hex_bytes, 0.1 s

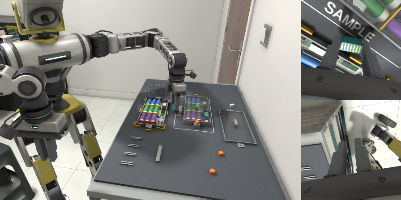R -262 397 450, 0 100 0, -100 0 9, 15. L 117 474 880, 0 100 0, 23 0 -97, 35. Base. Camera 516, 1 45 89, 100 -1 0

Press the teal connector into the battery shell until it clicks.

800800800800800800DDB7B883B757800800864FFF800800800
